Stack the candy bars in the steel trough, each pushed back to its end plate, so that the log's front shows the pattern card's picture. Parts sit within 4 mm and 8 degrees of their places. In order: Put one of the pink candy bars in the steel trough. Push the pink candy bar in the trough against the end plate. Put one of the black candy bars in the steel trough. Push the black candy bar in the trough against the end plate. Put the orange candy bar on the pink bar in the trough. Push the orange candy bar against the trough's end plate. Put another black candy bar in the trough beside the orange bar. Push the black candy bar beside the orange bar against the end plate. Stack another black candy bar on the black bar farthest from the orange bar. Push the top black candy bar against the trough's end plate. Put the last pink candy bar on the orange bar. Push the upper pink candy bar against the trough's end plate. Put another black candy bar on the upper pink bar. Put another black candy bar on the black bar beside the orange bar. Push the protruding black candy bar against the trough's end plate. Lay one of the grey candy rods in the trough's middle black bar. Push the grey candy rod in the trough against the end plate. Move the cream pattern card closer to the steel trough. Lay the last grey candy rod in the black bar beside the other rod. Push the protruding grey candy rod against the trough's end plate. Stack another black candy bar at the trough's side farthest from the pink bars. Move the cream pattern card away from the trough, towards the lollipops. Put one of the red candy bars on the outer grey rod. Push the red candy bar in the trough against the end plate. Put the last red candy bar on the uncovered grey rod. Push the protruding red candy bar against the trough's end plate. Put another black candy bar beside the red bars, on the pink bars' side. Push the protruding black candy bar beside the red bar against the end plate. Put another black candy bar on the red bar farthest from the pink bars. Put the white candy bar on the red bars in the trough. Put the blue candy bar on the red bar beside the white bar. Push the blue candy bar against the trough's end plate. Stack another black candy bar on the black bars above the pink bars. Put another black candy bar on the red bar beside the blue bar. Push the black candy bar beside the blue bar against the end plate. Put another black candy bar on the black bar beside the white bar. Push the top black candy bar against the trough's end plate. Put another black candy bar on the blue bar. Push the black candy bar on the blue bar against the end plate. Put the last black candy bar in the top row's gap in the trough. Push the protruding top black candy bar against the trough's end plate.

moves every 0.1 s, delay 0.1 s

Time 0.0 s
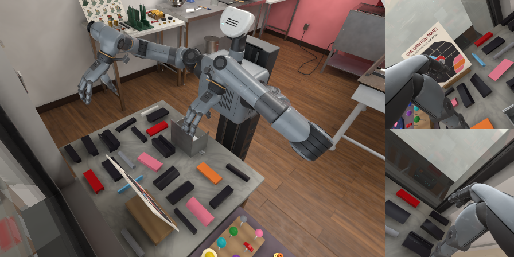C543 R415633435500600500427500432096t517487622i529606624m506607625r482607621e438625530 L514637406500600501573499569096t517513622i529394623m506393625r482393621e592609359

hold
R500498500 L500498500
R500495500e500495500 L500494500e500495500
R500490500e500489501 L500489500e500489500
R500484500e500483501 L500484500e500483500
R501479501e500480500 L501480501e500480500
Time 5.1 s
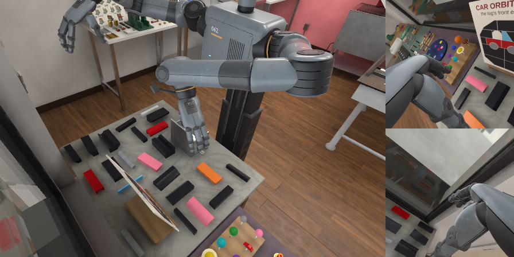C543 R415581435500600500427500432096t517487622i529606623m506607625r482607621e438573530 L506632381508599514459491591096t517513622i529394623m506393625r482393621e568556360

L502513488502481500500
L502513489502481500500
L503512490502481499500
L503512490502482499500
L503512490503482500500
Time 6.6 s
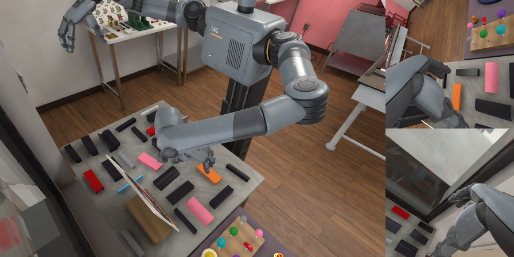C543 R415581435500600500427500432096t517487622i529606623m506607625r482607621e438573530 L509650366485596524401483503096t517513622i529394623m506393625r482393621e573573358

hold
hold
L500499501500500500500
L501500500500498500500
L502503497501492501500
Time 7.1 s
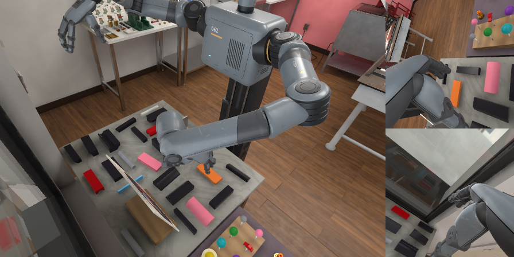C543 R414581435500600500427500432096t517487622i529606623m506607625r482607621e438573530 L509651365482596523402483497096t517513622i529394623m506393625r482393621e574574357

L503507495502485502500
L503508494502482502500
L503508494502481502500
L503507494501481502500
L503507495501481502500
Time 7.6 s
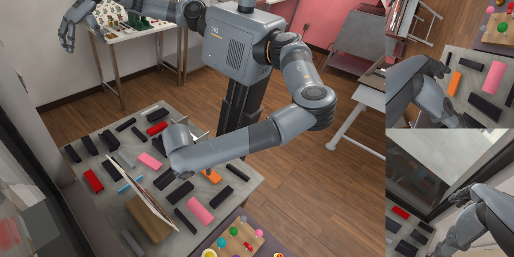C543 R415581435500600500427500432096t517487622i529606623m506607625r482607621e438573530 L510655362473594519408480467096t517513622i529394623m506393625r482393621e579577357

L503506495501481502500e513500500
L503506495501481502500
L503507496501482502500
L503507496501482503500
L503506496501481503500
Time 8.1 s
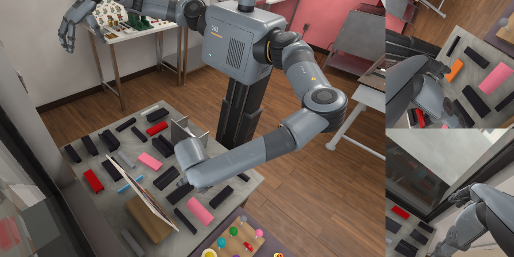C543 R415581435500600500427500432096t517487622i529606623m506607625r482607621e439572531 L511659359464593509426478436096t517513622i529394623m506393625r482393621e586578357

L502506496500481503500
L502506497500481503500
L503505497500481502500
L502505497500482502500
L502506497500482503500
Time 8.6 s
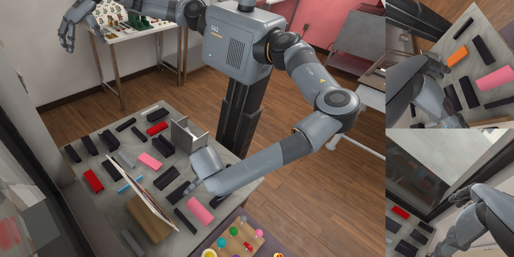C543 R415581435500600500427500432096t517487622i529606623m506607625r482607621e439572531 L512662357459591495456476414096t517513622i529394623m506393625r482393621e594579358

L502506497499481503500
L501505497499481503500
L501505497499481502500
L502505498499482502500
L502505498499482502500
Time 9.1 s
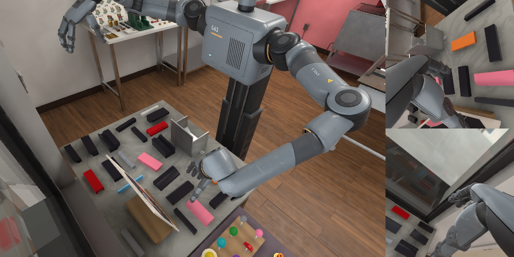C543 R415581435500600500427500432096t517487622i529606623m506607625r482607621e439572531 L513665354460589479491473404096t517513622i529394623m506393625r482393621e602579359

L501505498499481503500
L501505499498481502500
L501505498498481502500
L500504498498481502500
L500504498498482502500
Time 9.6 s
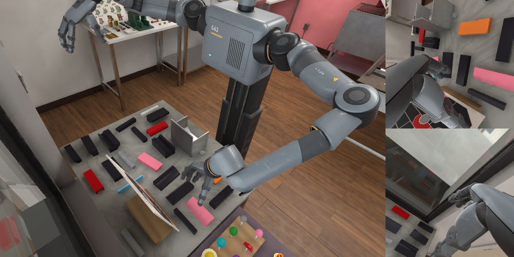C543 R415581435500600500427500432096t517487622i529606623m506607625r482607621e439572531 L514668353468587462527470408096t517513622i529394623m506393625r482393621e607577361

L500504499498483502500
L501504499499484501500
Re500500499 L500503499499486501500e497492499
L500503499498487501500
L500502499498488500500
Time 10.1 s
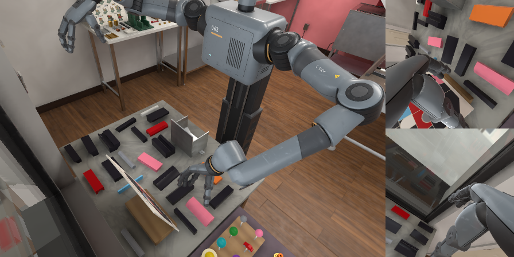C543 R415581435500600500427500432096t517487622i529606623m506607625r482607621e439572531 L514670351479585451554469422096t517513622i529394623m506393625r482393621e608574361

L500502499499489500500
L499502499499490500500
L500502499499491500500
hold
L500500500500498500500
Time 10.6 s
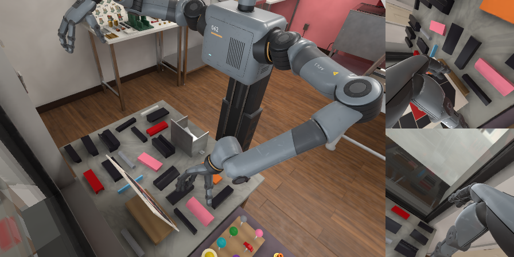C543 R415581435500600500427500432096t517487622i529606623m506607625r482607621e439572531 L515671350489583446568467434096t517513622i529394623m506393625r482393621e605572360

hold
hold
hold
R501500499499500499500
R505502496497500497500
R511503492495499494500
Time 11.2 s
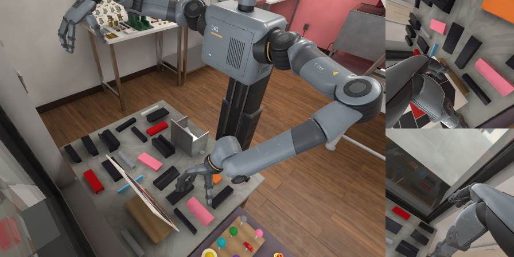C543 R415581434501600499427500432096t517487622i529606623m506607625r482607621e439572531 L514671350489584446569467435096t517513622i529394623m506393625r482393621e605572360

R516504489492499491500e500505501
R522504486489499487500e501505504
R528503483487499483500e501506505
R532500481485500479500e501507503
R536497481484501474500e502510504 Le500498500
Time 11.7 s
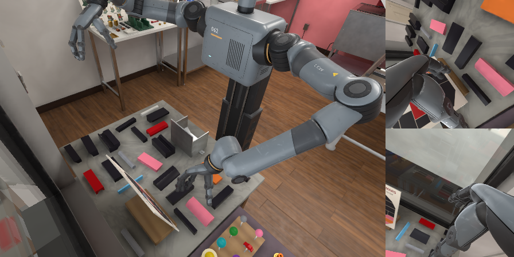C543 R428582426525595480429504430096t517487622i529606623m506607625r482607621e439575532 L514671351489584446568467435096t517513622i529394623m506393625r482393621e606572360

R538491482482503468500e503512507
R537484483482505463500e504512509
R534478485482506458500e504514508
R528470488483508453500e505516510
R517466491485510448500e506517511 L500500501
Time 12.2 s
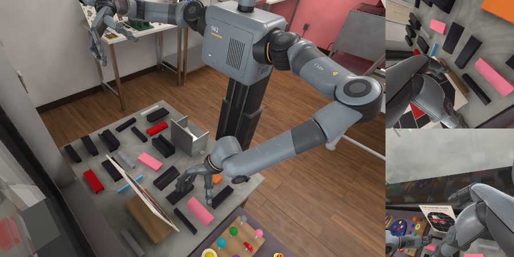C543 R449573415572548450434529431096t517487622i529606623m506607625r482607621e440581535 L515671350489584446568467435096t517513622i529394623m506393625r482393621e605572360

R503463494486512444500e507514512
R488464497488513440500e508515513
R472465500490514435500e508516511
R458463502490515431500e507515509
R449464505489515427500e506515506
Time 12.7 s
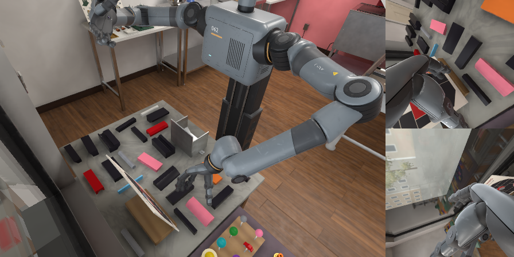C543 R443549412554451431476569432096t517487622i529606623m506607625r482607621e444589541 L514671351489584446568467435096t517513622i529394623m506393625r482393621e605572360

R446473509489513427500e505514503
R444488512489511427500
R446507514490509428500
R452524514491508430500
R460539513492508431500
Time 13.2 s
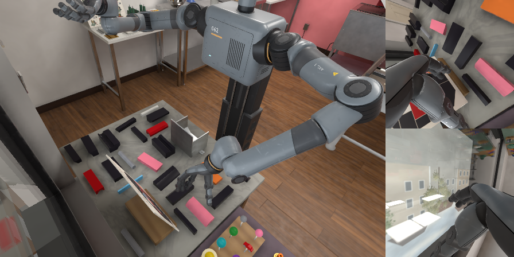C543 R410542418445439443544537418096t517487622i529606623m506607625r482607621e447596543 L514671351489584446568467435096t517513622i529394623m506393625r482393621e605572360

R471549512494508434500e505512502
R481556512495509438500e505511502
R491559512497510443500e504505503
R498558513499511447500e504503505
R506554513500511453500e503501503
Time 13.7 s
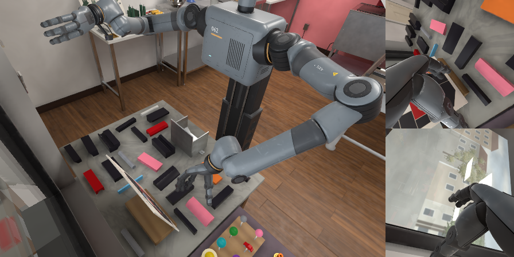C543 R397574426413528460533474409096t517487622i529606623m506607625r482607621e449600545 L514671351489584446568467435096t517513622i529394623m506393625r482393621e605572360

R511549513501511459500
R514541513502511464500
R515534511503510470500
R515527509503508477500e501498503
R512520508503506482500
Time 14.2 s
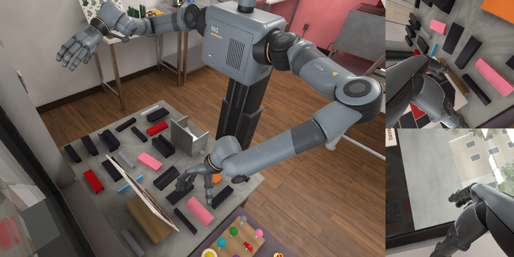C543 R404600434445581477492467406096t517487622i529606623m506607625r482607621e451603547 L514671351489584446568467435096t517513622i529394623m506393625r482393621e605572360

R509513506502504488500
R505507504501503493500
hold
hold
hold
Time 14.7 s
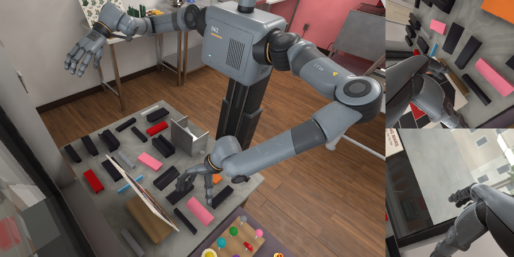C543 R408605436458589482481472406096t517487622i529606623m506607625r482607621e452602548 L514671351489584446568467435096t517513622i529394623m506393625r482393621e605572360

L498493510501502500500
L496485520501503500500
L495478528501504500500
L495473534502506500500
L496469540503507499500
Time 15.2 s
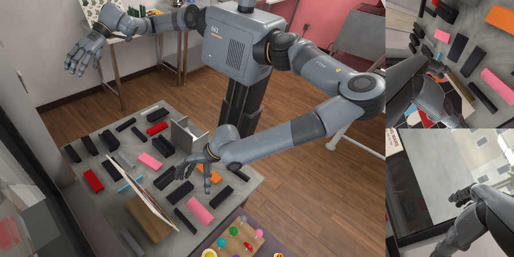C543 R408605436458589482481472406096t517487622i529606623m506607625r482607621e452602548 L513664360486584448565468431096t517513622i529394623m506393625r482393621e606569361

L498467542503507499500
L498466542503508499500e501484503
L498465542503509499500e500486502
L498467541504509498500e498490501
L499471538504508498500
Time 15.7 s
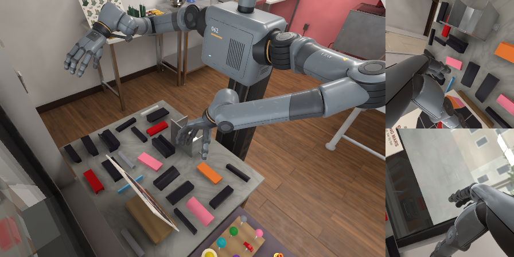C543 R408605436458589482481472406096t517487622i529606623m506607625r482607621e452602548 L511645384480587455552471420096t517513622i529394623m506393625r482393621e608562362

L499476533503508499500
L499482526502507499500
L500491515
hold
hold
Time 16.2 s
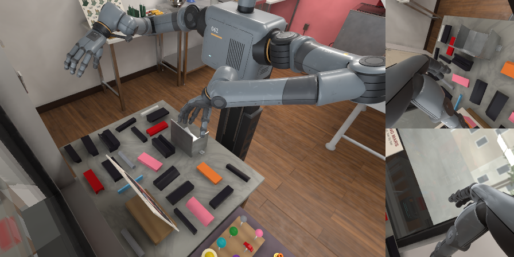C543 R408605436458589482481472406096t517487622i529606623m506607625r482607621e452602548 L511635397477589461543473414096t517513622i529394623m506393625r482393621e606559362

hold
L500500500501500500500
L500499502
L499499504502501501500
L497498506504501501500
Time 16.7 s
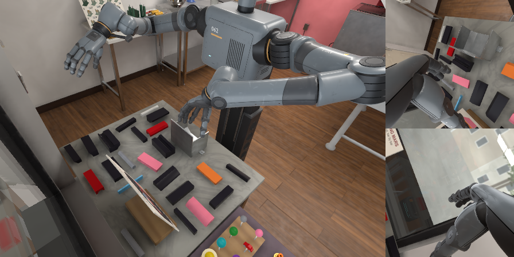C543 R408605436458589482481472406096t517487622i529606623m506607625r482607621e452602548 L511635398477590462543474413096t517513622i529394623m506393625r482393621e606559362

L496497508506500501500
L496496510507500502500
L495495512508500503500
L493494513510500504500
L491492514511500505500
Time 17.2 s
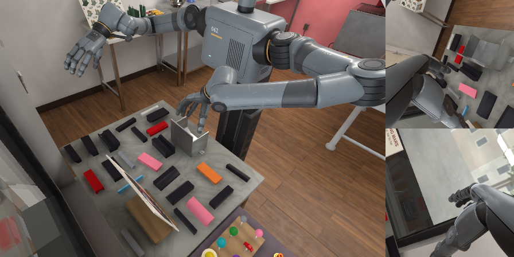C543 R408605436458589482481472406096t517487622i529606623m506607625r482607621e452602548 L508633404473593474543487411096t517513622i529394623m506393625r482393621e606561362

L489490513512499506500
L487488512513498506500
L486486510514497507500
L484484507514495508500
L482482503514494508500
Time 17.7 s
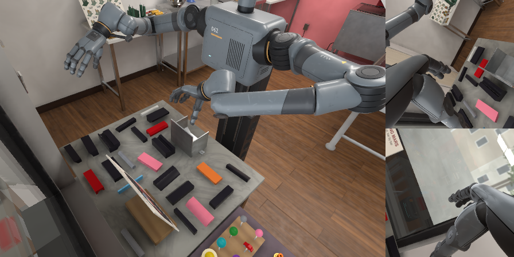C543 R408605436458589482481472406096t517487622i529606623m506607625r482607621e452602548 L501626411463593496546515413096t517513622i529394623m506393625r482393621e607565361

L481482499513493509500e503509500
L480482494512492509500e503507500
L479482488512491509500e504508500
L479483482511489509500e504508501
L480484477509488509500e504509502
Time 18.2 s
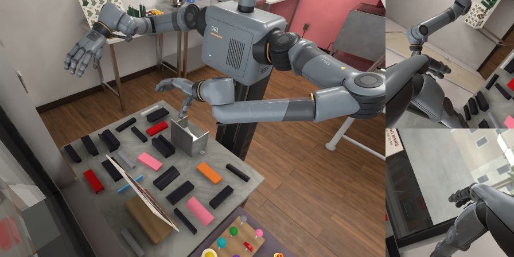C543 R408605436458589482481472406096t517487622i529606623m506607625r482607621e452602548 L489616408448585511554543428096t517513622i529394623m506393625r482393621e608569361

L482486472507488508500e506510501
L483488468506488507500e506510500
L485491465505487507500e505508503
L488495463504487505500e505509502
L491498461502487503500e505509501
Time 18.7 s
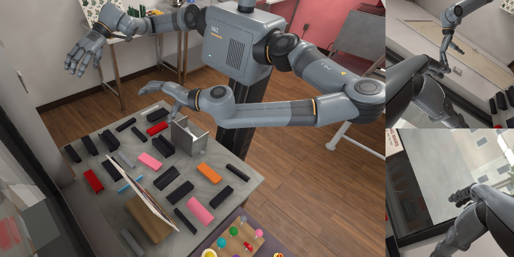C543 R408605436458589482481472406096t517487622i529606623m506607625r482607621e452602548 L479609391435576507562558448096t517513622i529394623m506393625r482393621e611574362

L494502460501487502500e506507502
L497508462501487500500e506507501
L501513464502488498500
L505518467502490496500
L508522470501491495500e506507503
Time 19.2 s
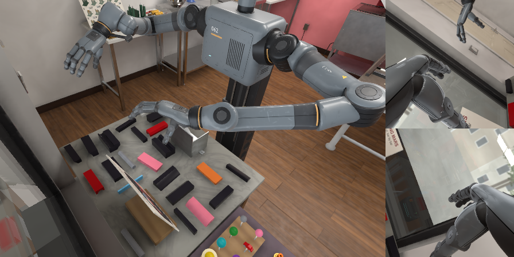C543 R408605436458589482481472406096t517487622i529606623m506607625r482607621e452602548 L478613369435576495573560466096t517513622i529394623m506393625r482393621e613577363

Re500499500 L511524475502493493500e507508503
L513527482503495492500e508509504
L516530490504498491500e508509504
L517528495504500492500e508507504
L517526501505501493500e507506504
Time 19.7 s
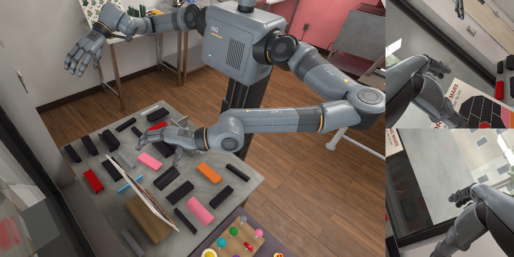C543 R408605436458589482481472406096t517487622i529606623m506607625r482607621e452602548 L485628359447584494583551476096t517513622i529394623m506393625r482393621e616581365

L517523506506503494500e507505504
L517519511506505496500e505502503
L515515517507507497500e506502503
L514510521508508499500e506505504
L513505524508509501500e505506504
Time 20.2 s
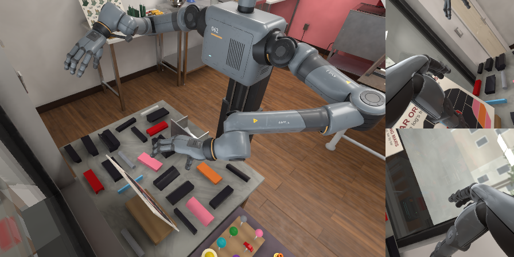C543 R408605436458589482481472406096t517487622i529606623m506607625r482607621e452602548 L494639365454588509585547474096t517513622i529394623m506393625r482393621e620584367

L513499527509511502500e505507504
L514491529511514502500e505508504
L516485527512517502500
L518484520510518499500e500514503
L520487510507517495500e498514502
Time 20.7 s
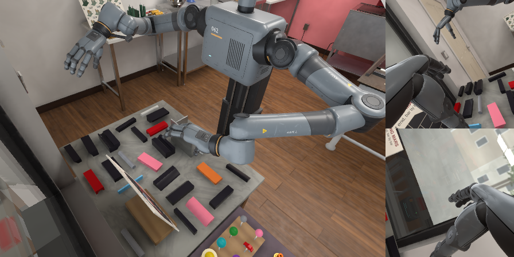C543 R408605436458589482481472406096t517487622i529606623m506607625r482607621e452602548 L502635381456582536575556463096t517513622i529394623m506393625r482393621e623588369

L522491502505515492500e498514502
L523495496503513489500e498514502
L524499492501510487500e498512502
L525501489500508485500e496511501
L524502487500506485500e496511501
